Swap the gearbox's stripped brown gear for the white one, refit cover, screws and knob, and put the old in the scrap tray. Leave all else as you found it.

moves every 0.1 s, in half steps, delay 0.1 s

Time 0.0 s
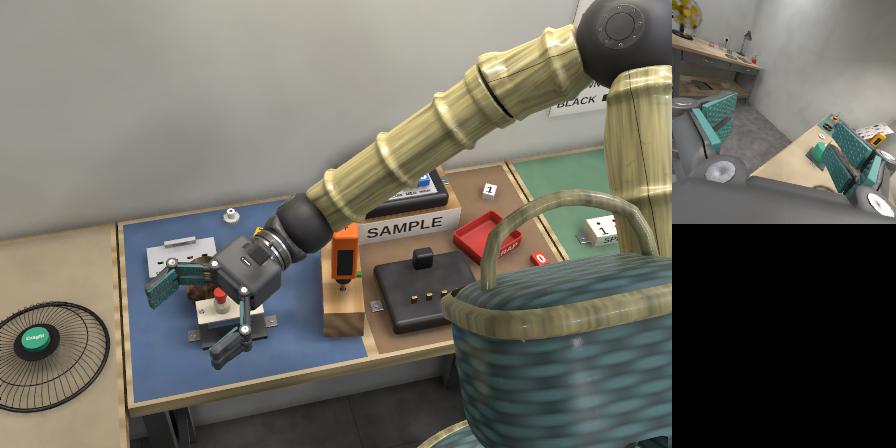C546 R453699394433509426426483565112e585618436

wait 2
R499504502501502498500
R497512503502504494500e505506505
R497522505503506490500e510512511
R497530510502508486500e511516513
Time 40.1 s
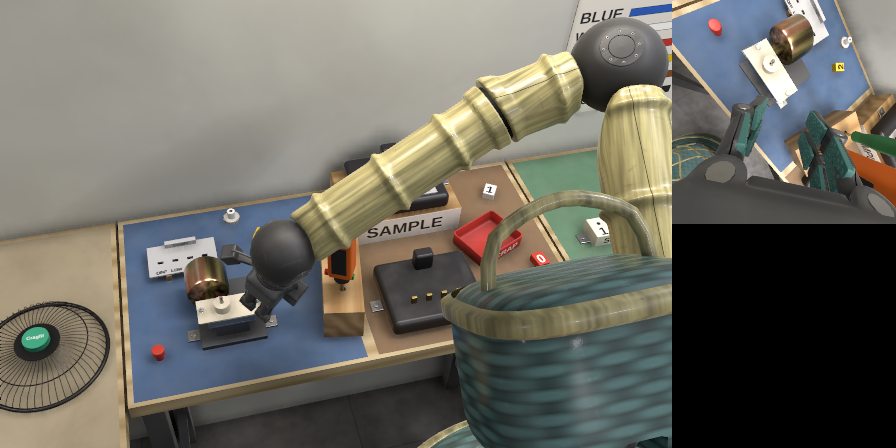C546 R475739441484591539554475580052e589636449

R469510515487466488497
R472510513487468488500
R472508513487468488500
R470508511487468488500
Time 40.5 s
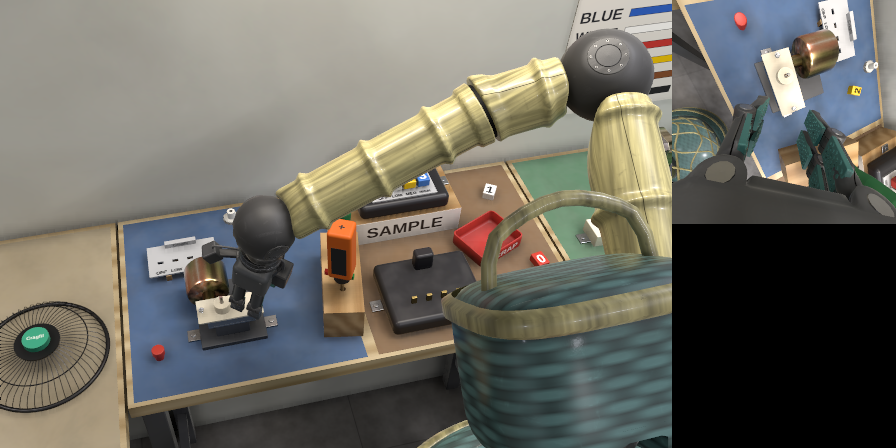C546 R468741444485596525531480593049e587642452

R470508513487468486496
R472510513487468486500
R470510513487468488500
R470510513487468488500
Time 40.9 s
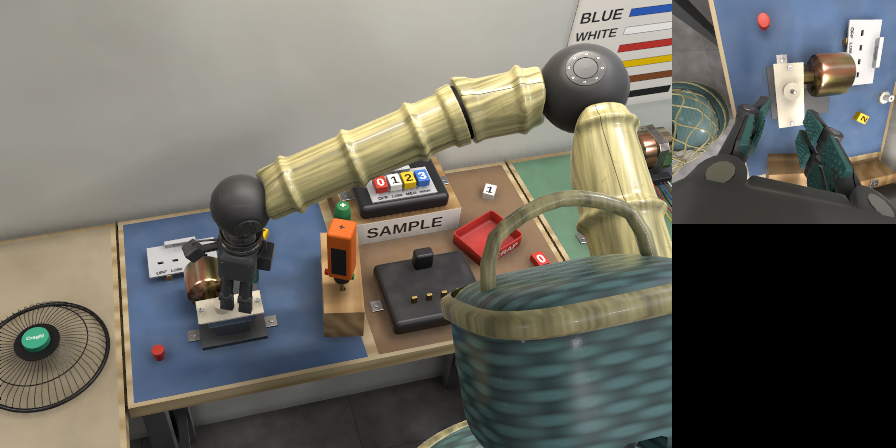C546 R462743447490599513506488599045e581650455

R470508513488468489497
R472508511488470489500
R475508510488472489500
R481508510492478492500
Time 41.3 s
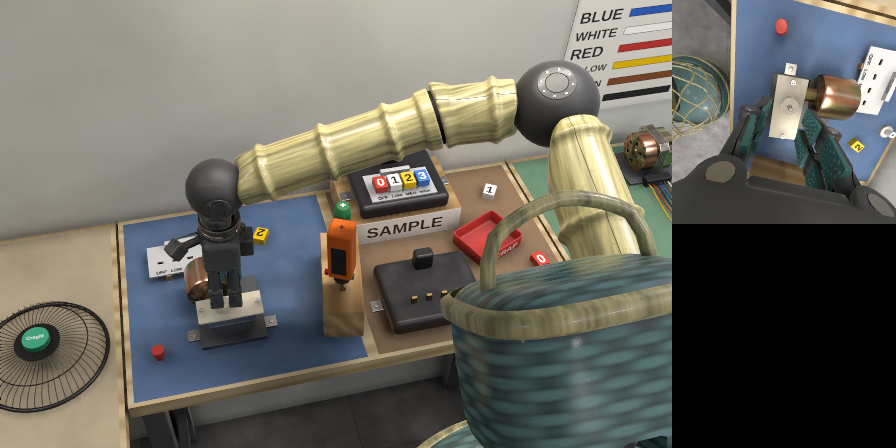C546 R456744449497600502482498598042e574657456

R486504507495486495500
R493500502
hold
hold
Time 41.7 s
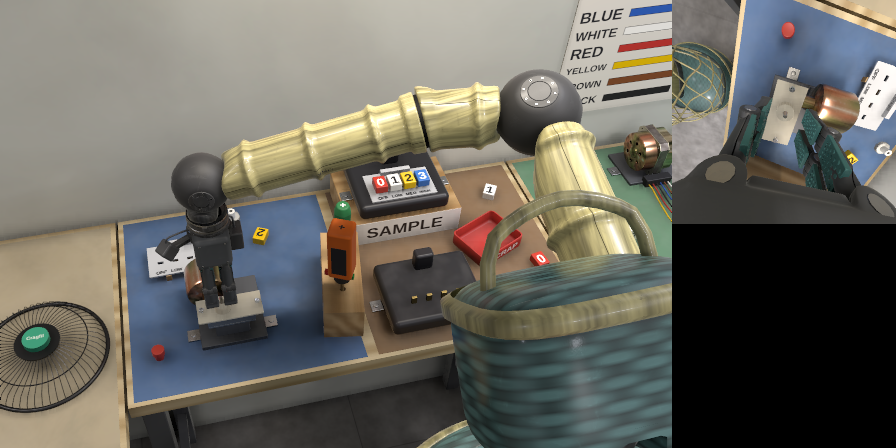C546 R454745450500600500476500597042e571659456

R500500500
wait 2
R500512500
R499524502
R499536502
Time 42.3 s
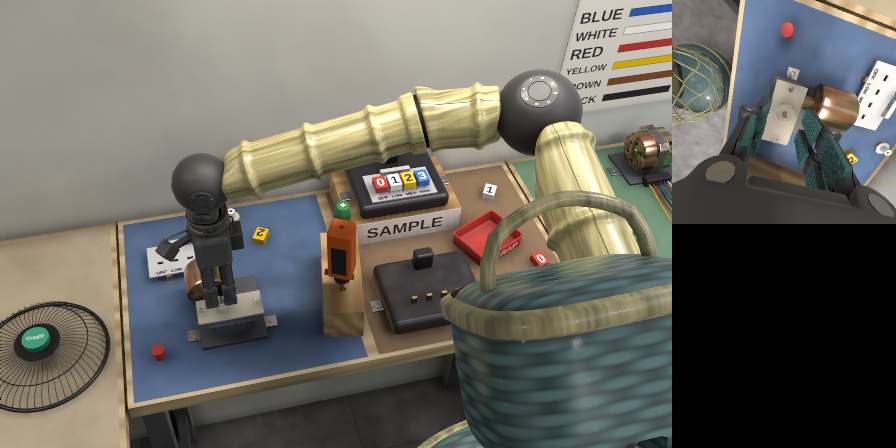C546 R454747450500600500476500597042e571660457

R499540502
R500536500500498500500
R500524500
R501512498
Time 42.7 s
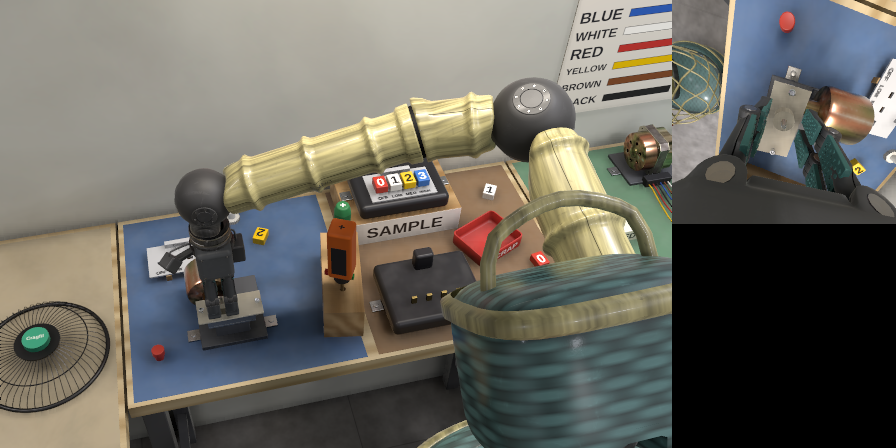C546 R454754451500600500476500597042e570664457

hold
hold
R500498500500500500460
R500498500500500500460
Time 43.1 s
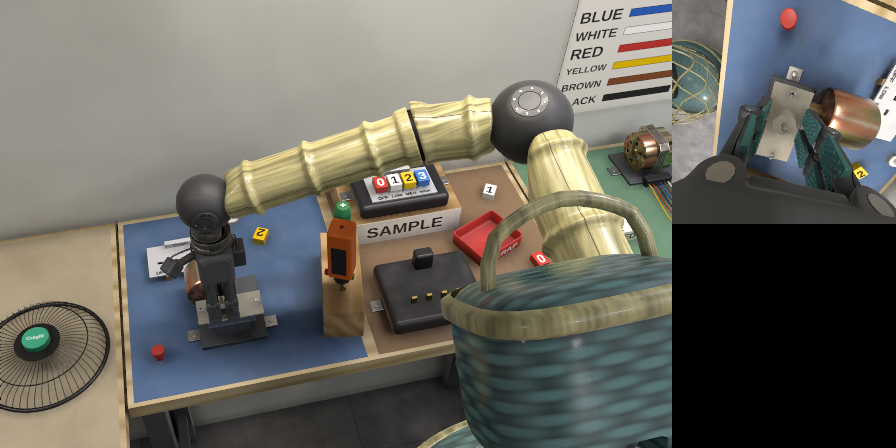C546 R454755450500600500475500597042e570664458

R500500500500500500460
R500500500
hold
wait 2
R500482500
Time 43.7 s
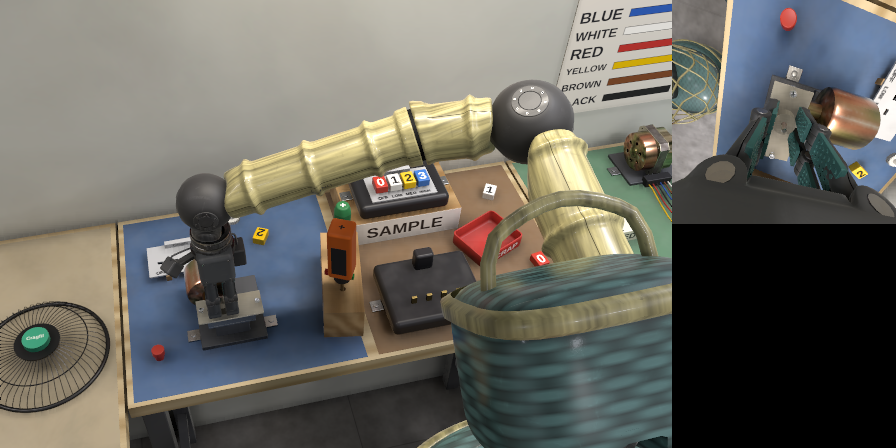C546 R454755451500600500475500597024e570664458

R500462500
R498438499
R503426497
R522434481
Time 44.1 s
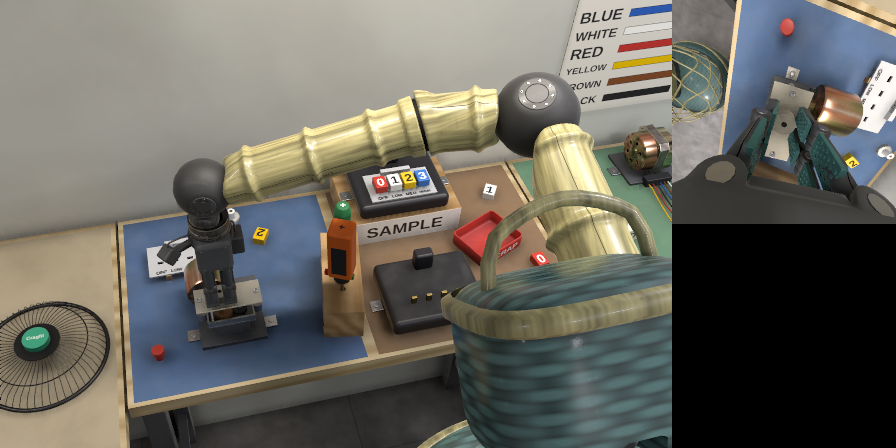C546 R454744450500600500475500597024e571658456

R543452462
R562488444501500498500
R570522438e552494507
R560560445499502498500
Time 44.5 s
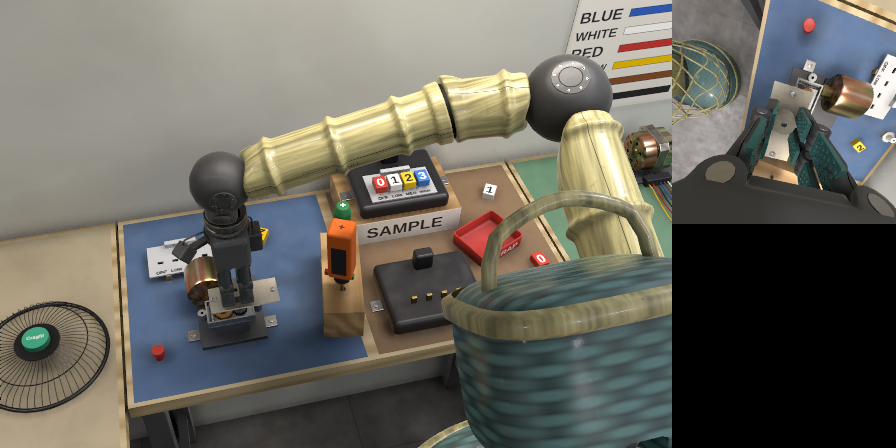C546 R466740440500600501476499597024e582653456

R543584464
R524598479
R511598488
R503584495
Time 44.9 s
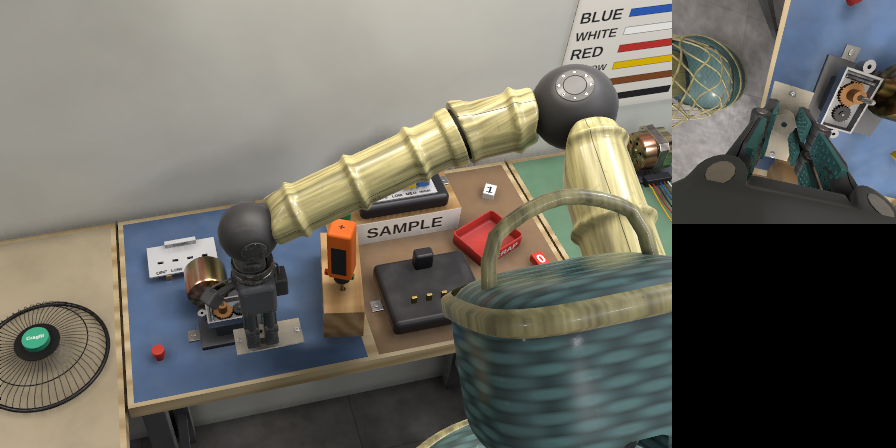C546 R472760434501600500476500597024e582661459

R501564498
R501540498
R500522500
R500510500
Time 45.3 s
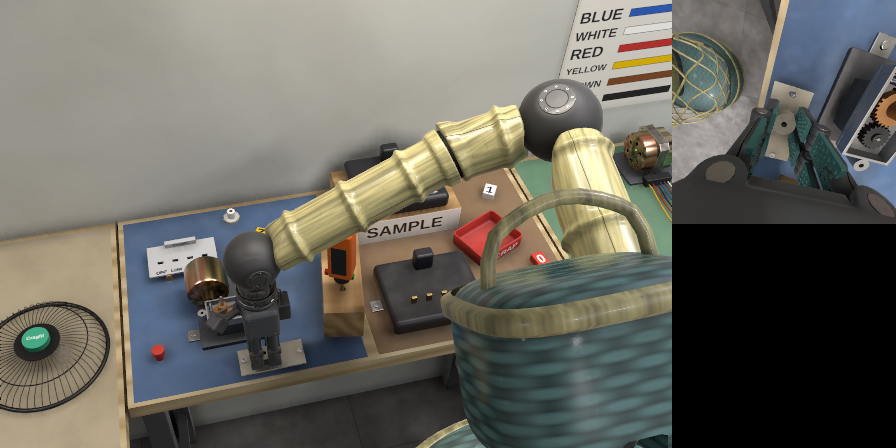C546 R473770434501600500476500597024e580666460

hold
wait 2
R500500500500500500517
hold
hold
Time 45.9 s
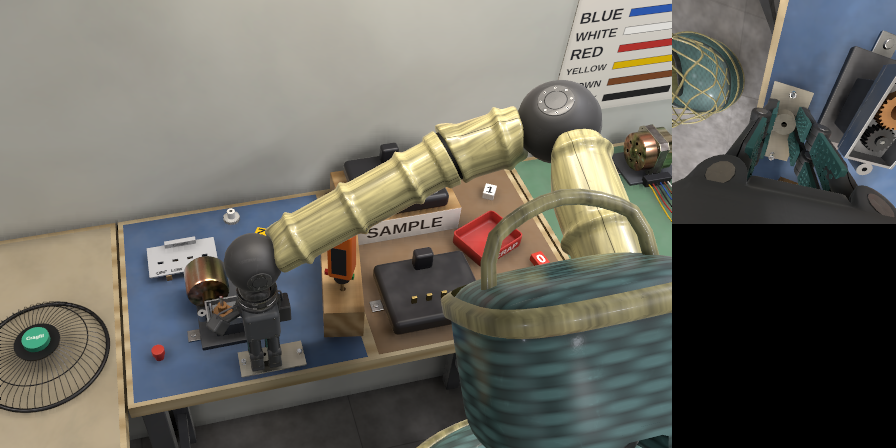C546 R473770434500600500476500597034e580666460

hold
R499498498
R499484498
R501466498
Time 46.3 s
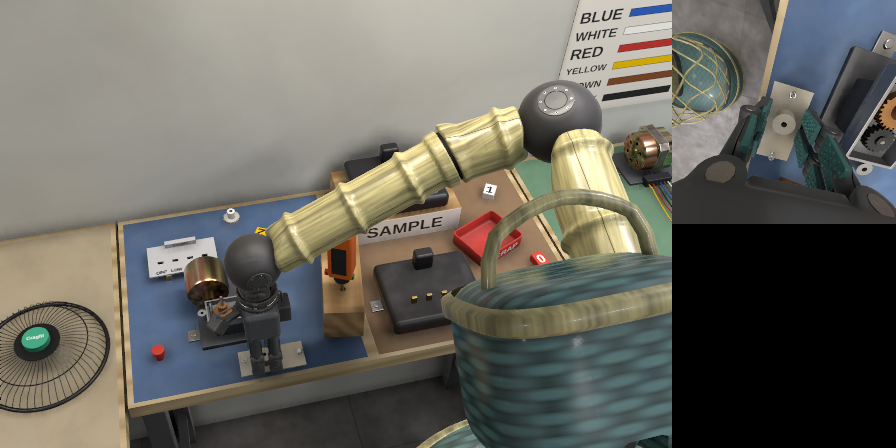C546 R472770434501600500476500597041e580665460

R510452494502506507500
R518450488504514516500
R523460481505518522500e565478498
R526474480506520526500e568486499
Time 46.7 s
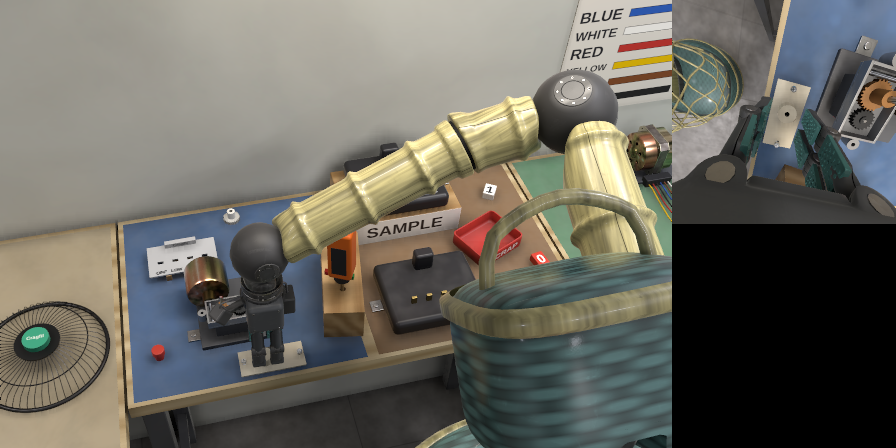C546 R475760432493600502483496598041e590659459

R526482480506522526500e566488499
R523482483506524526497
R513478489506522526500
R502474501506522526500
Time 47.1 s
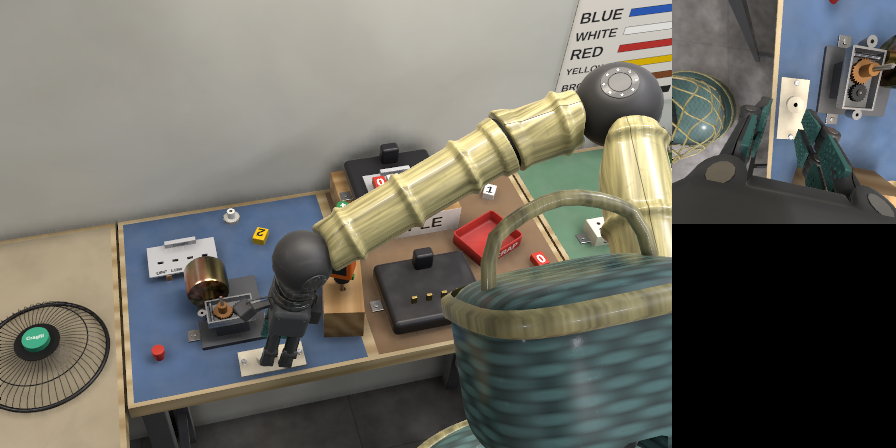C546 R480756428474596509501490600039e602657459

R489474512506522526500
R479474517506522526500
R472478522505522528500
R469482523505522528497
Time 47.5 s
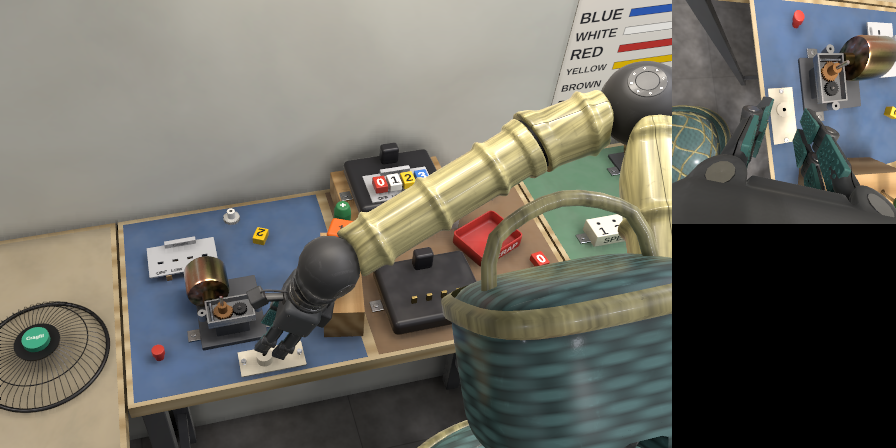C546 R477750431458589519519488597038e608658459

R468486527506522526500
R468486527508524527500
R466490526508524527500
R466490526507522529500
